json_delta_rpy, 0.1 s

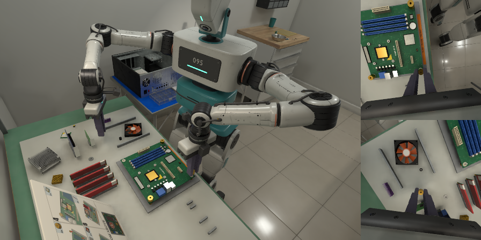R 497 -222 67, 0 0 -100, 75 66 1, 17. L 402 197 70, 0 0 -100, -97 25 0, 17. Base. Camera 844 435 703, -64 -45 -63, -62 78 7

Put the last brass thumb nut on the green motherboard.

{"right": {"position": {"x": 3.6, "y": 21.6, "z": 3.7}, "rotation": {"roll": 0.0, "pitch": 0.0, "yaw": 8.4}, "grip": 0.00}, "left": {"grip": 0.00}}
